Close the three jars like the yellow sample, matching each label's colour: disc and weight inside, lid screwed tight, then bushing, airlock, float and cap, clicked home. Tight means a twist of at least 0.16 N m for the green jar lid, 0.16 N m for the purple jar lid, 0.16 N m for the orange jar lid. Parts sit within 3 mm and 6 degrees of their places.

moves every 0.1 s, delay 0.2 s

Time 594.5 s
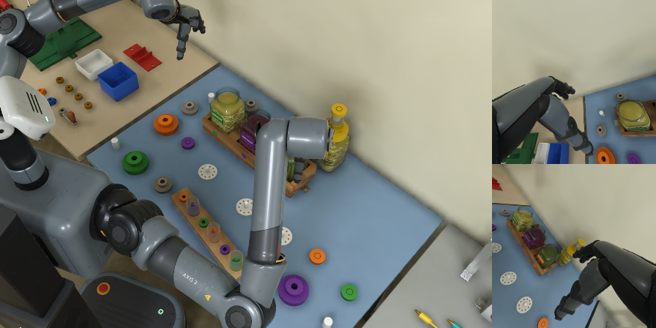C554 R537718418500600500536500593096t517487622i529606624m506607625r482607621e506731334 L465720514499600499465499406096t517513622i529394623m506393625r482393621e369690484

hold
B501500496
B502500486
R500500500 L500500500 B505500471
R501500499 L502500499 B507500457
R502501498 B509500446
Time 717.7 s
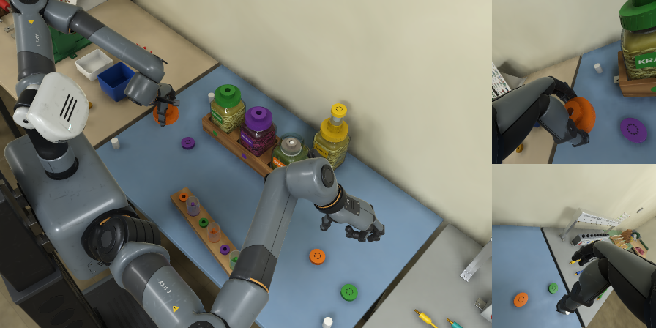C554 R560738383500600500599500485085t517496624i528597625m506598624r487540566e490701308 L443780506501600500489500401070t516498623i527412625m506411624r487458557e366693514

L533463482499497500500e532481493
L535463482e533481491
L535465481500498500500
L537467480500497500500
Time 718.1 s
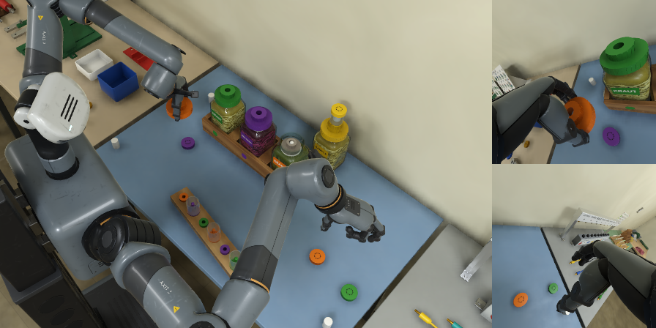C554 R561738383500600500599500485085t517496624i528597625m506598624r487540566e490701308 L457765499500600500494500400070t516498623i527412625m506411624r487458557e379685512

L539468480500497500500
L540471479500497500500
L541474478500497499500
L543478477500498499500e540492476
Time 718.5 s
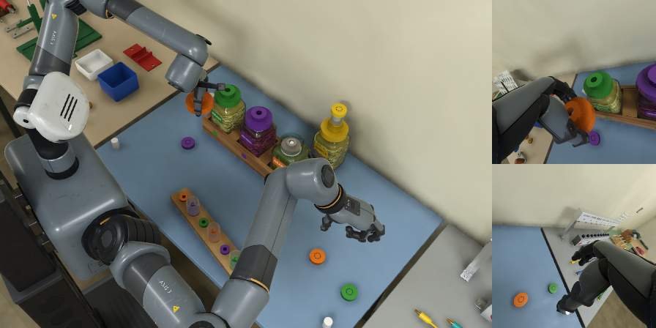C554 R560738383500600500599500485085t517496624i528597625m506598624r487540566e490701308 L473750490500600500498500400070t516498623i527412625m506411624r487458557e396678507

L545482477500498500500e542494473
L546487476500497500500e543500472
L547494475500497499500e543506471
L548501476500498499500e542511469
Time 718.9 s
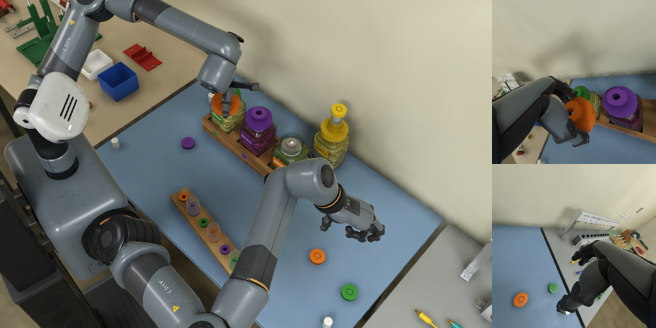C554 R560738383500600500599500485085t517496624i528597625m506598624r487540566e490701308 L493741480499600500502500400070t516498623i527412625m506411624r487458557e414674497

L547507476500498499500e542515466
L545512477500497499500
L542518479500497499500
L536520483500497499500
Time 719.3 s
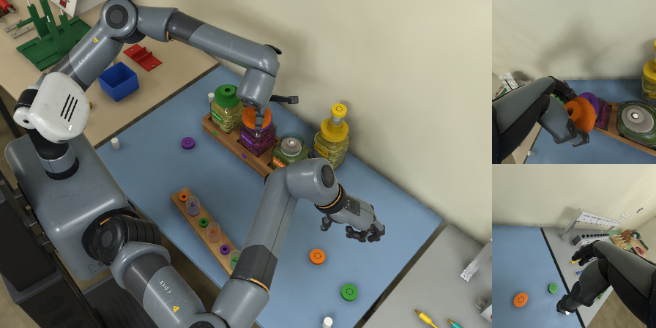C554 R560738383500600500599500485085t517496624i528597625m506598624r487540566e490701308 L514743469499600500506500400070t516498623i527412625m506411624r487458557e433679483

L526517488500497499500
L515511494
L506505499t502486501r500499499
hold
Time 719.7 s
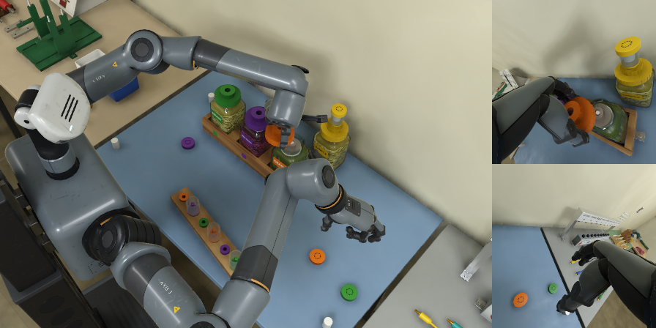C554 R561738383500600500599500485085t517496624i528597625m506598624r487540566e490701308 L527750461499600500511500401070t516498623i527412625m506411624r487458557e447690469

hold
hold
hold
L507501500500500499500
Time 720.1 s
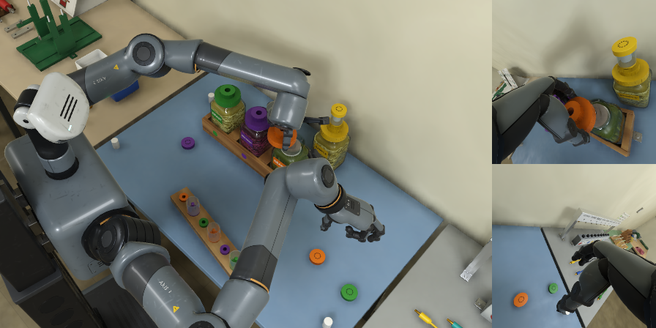C554 R560738383500600500599500485085t517496624i528597625m506598624r487540566e490701308 L528751462500600500511500401070t517498624i527412625m506411624r486457556e448691468

L514502501
L516504501501500499500
L514506501
L509508501
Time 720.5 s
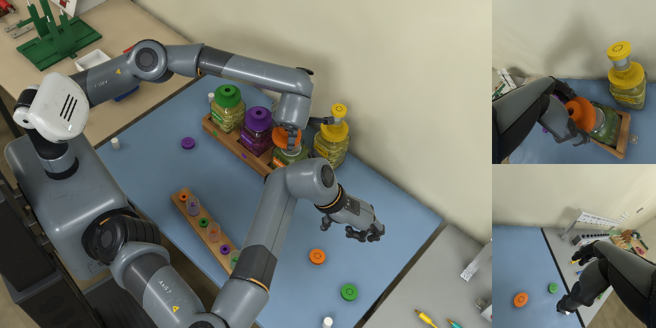C554 R560738383500600500599500485085t517496624i528597625m506598624r487540566e490701308 L532751462501600500511500401070t517498624i527412625m506411624r486457556e450694465

L504509501500500499500
L501510500
L500509500
L500506500
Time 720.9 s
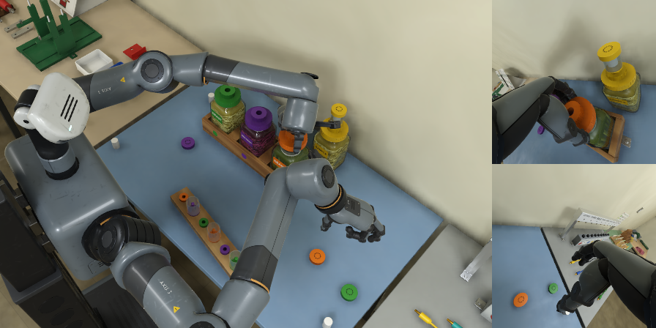C554 R560738383500600500599500485085t517496624i528597625m506598624r487540566e490701308 L536755462502600500511500401070t517498624i527412625m506411624r486457556e452698462

L500504500t500486500m500507500
hold
hold
hold
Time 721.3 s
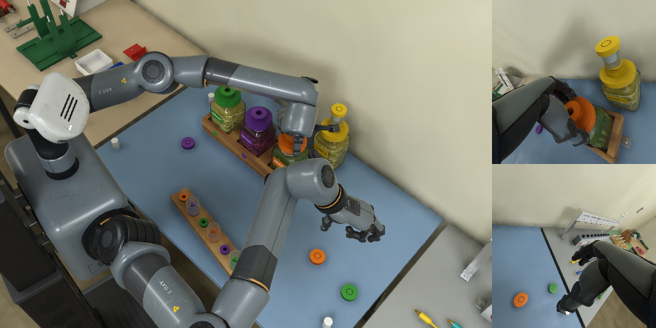C554 R560738383500600500599500485085t517496624i528597625m506598624r487540566e490701308 L536758462502600501511500401070t517498624i527412625m506411624r486457556e452699462

L501501500500521500500
L501501500500542500500
L500500500500551500500
L500500500500553500500
L501500500500553500500
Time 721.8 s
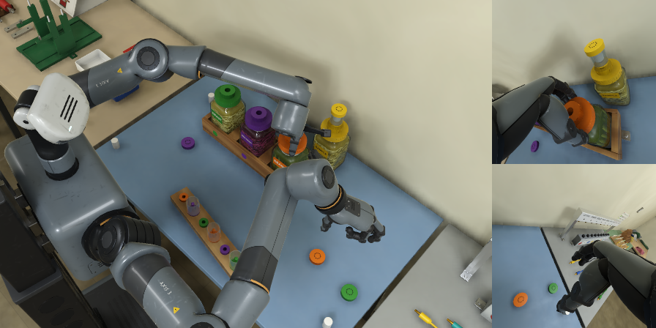C554 R560738383500600500599500485085t517496624i528597625m506598624r487540566e490701308 L536758462502600500480501402070t516498624i527412625m506411625r486457556e448693470

L500500500500552500500
L500500500500551499500
L501500500499549500500t501488500i500505500
L501500501499533500500t501495500i500502500m500503500
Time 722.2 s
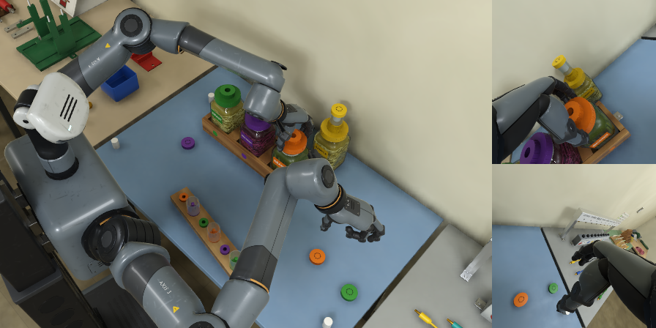C554 R560738383500600500599500485085t517496624i528597625m506598624r487540566e490701308 L536758462501600499416500445070t516498624i527412625m506411625r486457556e437690489

L501500501499513499500t500501500i500499500m500499500
hold
L501500500500499500500t499501500i500498500m500498500
Lt499501500i500497500m500497500
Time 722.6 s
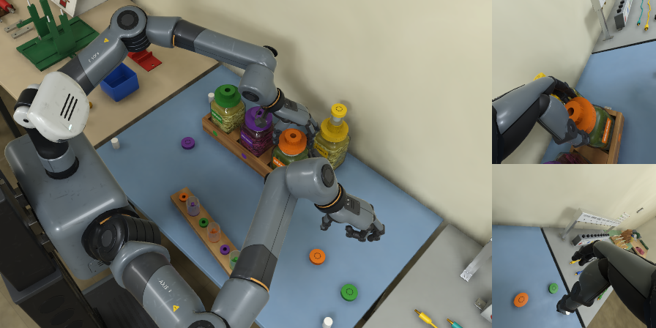C554 R560738383500600500599500485085t517496624i528597625m506598624r487540566e490701308 L536758462501600498400501492072t517500623i527412625m506411625r486457556e432698500

L500500501500498500500t500503500i500496500m500495500
L500500500500485500500t500505500i501493500m500493500r500502504
L499500499499466501500r500503506e510475475
L499500499499454501500t500500501r500502508
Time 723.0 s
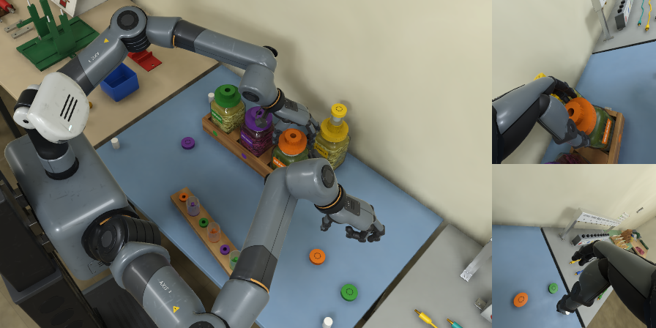C554 R560738383500600500599500485085t517496624i528597625m506598624r487540566e490701308 L536758462501600498401501490078t517503623i528408625m506408625r486457556e432698500

L500499500500450500500
L500500501501449500500t500498500r500500504
L500500501501449500500t500501500r500500503
L500500501501449500500t500496500i500505500m500504500
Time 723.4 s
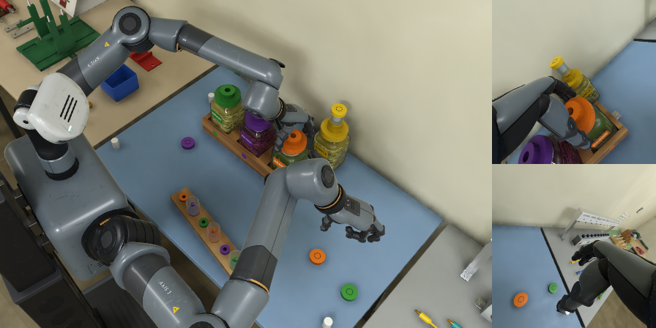C554 R560738383500600500599500485085t517496624i528597625m506598624r487540566e490701308 L536758462501600498424500435086t517505624i528403625m506403625r487460564e438689487

L499500500500449501500
L499500499500463501500t500497500i500505500m500505500
L499501499501484500500t500498500i500505500m500505500
L499501500501510500500t500497500i500505500m500505500
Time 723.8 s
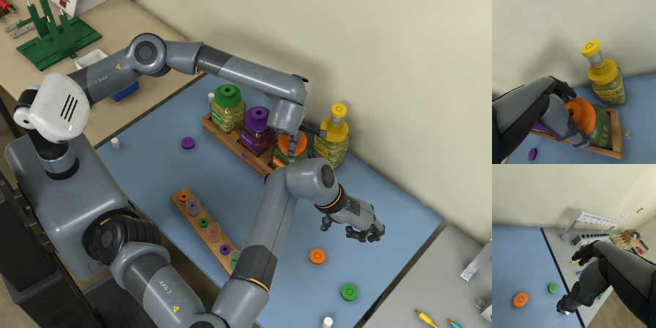C554 R560738383500600500599500485085t517496624i528597625m506598624r487540566e490701308 L536758462502600500491500400079t517502624i528407625m506406625r487460567e449695468

L499500501500534500500i500505500m500505500
L499499500500548500500t500502500i500501500m500500499
L499499499500551500500t500496500i500502500m500501499r500500499
L500499499500551500500t500490501i500504500m500503500r500500497
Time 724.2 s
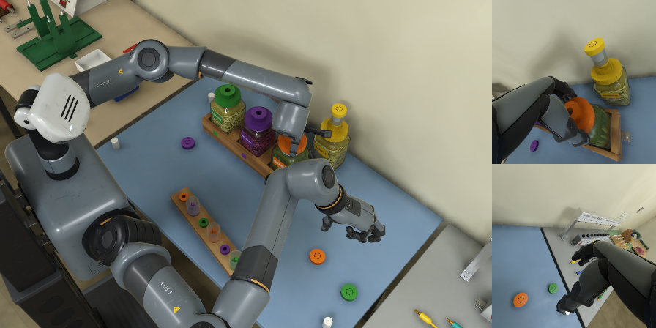C554 R561738383500600500599500485085t517496624i528597625m506598624r487540566e490701308 L536759462502600500482501402073t517500624i527411625m506410625r487460567e448694470

L500500499500551500500t500487501i500506500m500506500
L500500499500551500500t500489501r500500497
L500500500499550500500t500488500i499508500m500507499r500500497
L501500501499537500500t500494500i500504500m500504500r500500499
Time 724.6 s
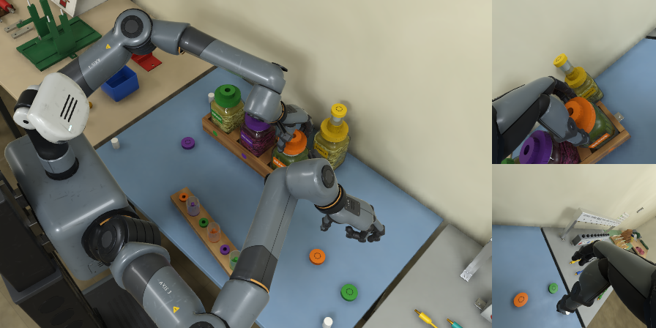C554 R560738383500600500599500485085t517496624i528597625m506598624r487540566e490701308 L536758462501600499419501442070t517498624i527412625m506411624r487460564e437690488

L501500501500517499500t500501500i500499500m500500501r500500502
Lm500498500
Lt500501501i500497500m500497500
Lt500501500i500497500m500497499
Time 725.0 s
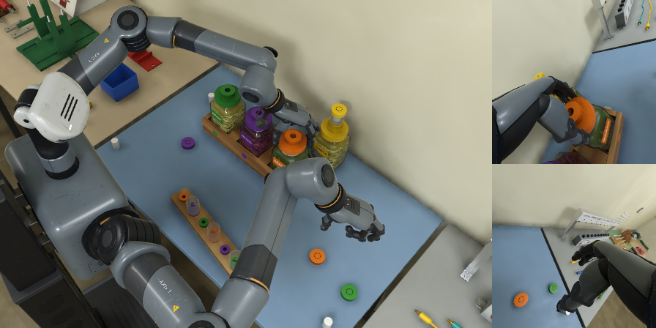C554 R560738383500600500599500485085t517496624i528597625m506598624r487540566e490701308 L536759462501600498400501491071t517500624i527412625m506411625r487460563e432698499

L500500501499499500500t500502500i500497500m500497500
L500500500499488500500t500505499i501492500m500493500r500500501
L500500500500469501500t500505499e509476478
L500500499500456501500t500503500i500496500r500500501
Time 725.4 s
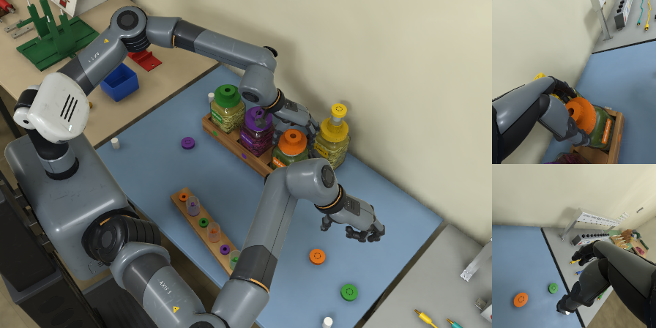C554 R560738383500600500599500485085t517496624i528597625m506598624r487540566e490701308 L536759462501600498400501491077t517502624i528409625m506408624r487460565e432698500

L500499499500451500500t499500500m500499500r500500501
L500500500500449500500t500498500r500500501
L500500501501449500500
L499501501501449500500t500496500i500505500m500505500
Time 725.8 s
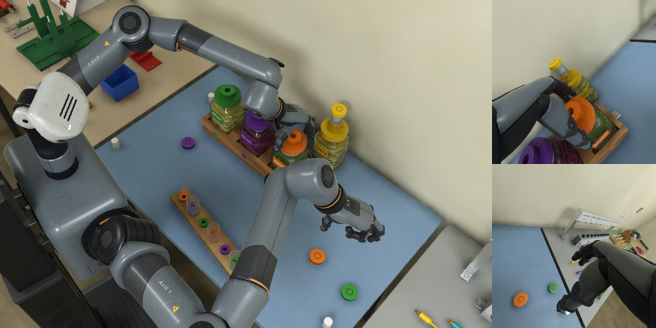C554 R560738383500600500599500485085t517496624i528597625m506598624r487540566e490701308 L536758462502600498428500431087t517506624i528402625m506402624r487460566e440689483

L499501500501449501500t500495500
L499500499500459501500i500505500m500505500
L499501499500479500500t500496500i500505500m500505500
L499500501501504500500t500496500i500505500m500505500
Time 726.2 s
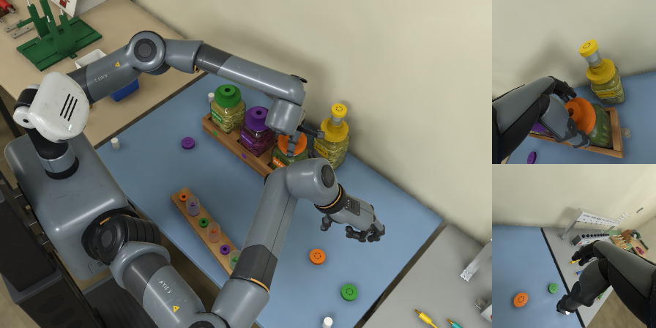C554 R560738383500600500599500485085t517496624i528597625m506598624r487540566e490701308 L536758462502600500495500400077t517501624i528407625m506406624r487460566e451697465

L499500501500530500500t500496500i500505500m500501500
L500499500500546500500t500498500i500501500m500501500
L499499500500551500500t500493501i500502501m500503500r500500499
L500499500500552500500t500487501i500505501m500506500r500500497e472488542
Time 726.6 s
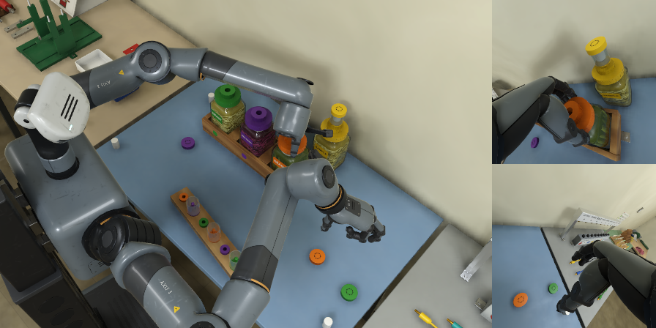C554 R561738383500600500599500485085t517496624i528597625m506598624r487540566e490701308 L536759462502600500485500401072t517499624i527411625m506410625r487460566e449694469

L500499500500551500500t499486500i500506500
L500500500500551500500r500500497
L500500501499550500500r500500497
L500499502499541499500m500506499r500500497
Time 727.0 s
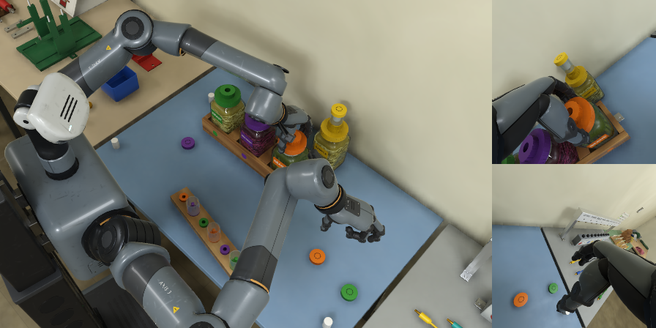C554 R560738383500600500599500485085t517496624i528597625m506598624r487540566e490701308 L536759462501600499421500439070t517498624i527412625m506411625r487460564e438689487

L501499502500522499500r500500497
L501499501500507499500
Lr500499497
hold
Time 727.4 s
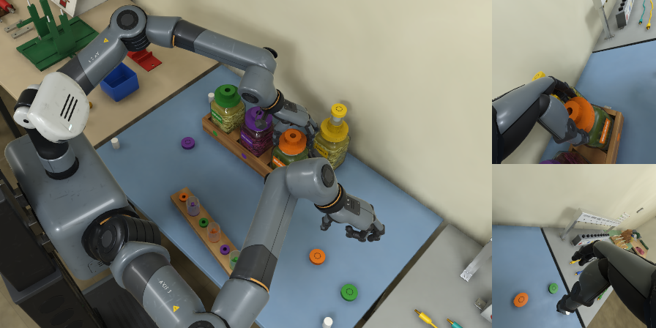C554 R560738384500600500599500485085t517496624i528597625m506598624r487540566e490701308 L536759462500600498400500491070t517498624i527412625m506411624r487460560e432698499

Lt500492501i500503500m500503500r500500499
Lt500499500i500501500m500501500r500501501
L501499501500499500500t500501500i500499500m500499500r500501502
L501499501t500501500i500498500m500498500
